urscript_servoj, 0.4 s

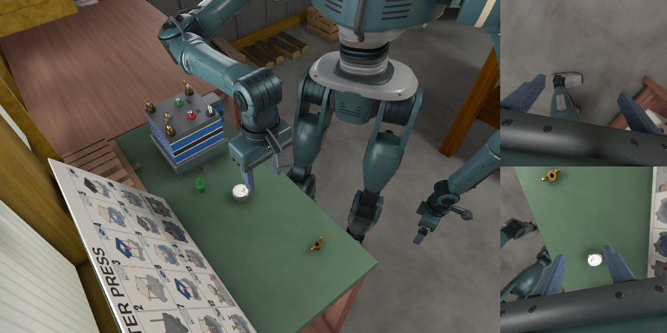R joints 73 22 -75 89 -106 98 -1, 483 -71 1011, 0 0 -100, 90 -44 0, 57. L joints 6 35 -93 50 -162 15 -25, 97 327 495, -1 -1 -100, 99 -17 -1, 110. Torso joints 487. Camera 853 134 1533, -55 -35 -75, -46 88 -7
servoj([1.2737, 0.3889, -1.3004, 1.5552, -1.8493, 1.7158, -0.0096]) # right
rq_move(122) # right
servoj([0.1103, 0.6054, -1.6287, 0.8743, -2.8239, 0.2703, -0.4297]) # left
rq_move(0) # left
set_torso([0.487])

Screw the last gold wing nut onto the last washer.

servoj([1.2503, 0.1152, -1.3883, 1.2542, -1.9212, 1.6041, -0.1546]) # right
